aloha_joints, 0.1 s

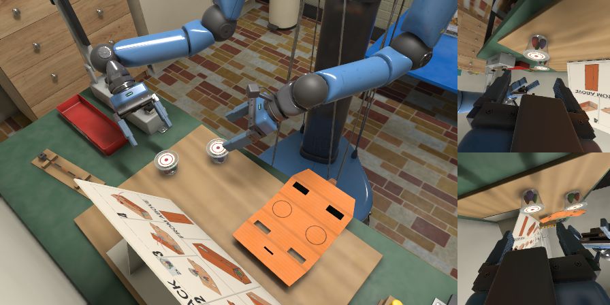R joints 42 18 79 56 -103 89, 520 -366 943, 42 71 -57, -86 51 0, 90. L joints -36 3 99 33 -57 139, 443 -176 943, 28 -77 -58, 94 34 0, 90. Torso joints 741. Camera 955 87 1573, -55 -30 -78, -40 92 -7
[-0.631, 0.050, 1.724, 0.578, -0.993, 2.426, 0.96, 0.726, 0.306, 1.381, 0.973, -1.797, 1.554, 0.96, 0.741]

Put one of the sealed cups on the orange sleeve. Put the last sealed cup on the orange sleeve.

[-0.631, 0.052, 1.754, 0.566, -1.021, 2.446, 0.96, 0.726, 0.306, 1.414, 0.979, -1.816, 1.582, 0.96, 0.716]
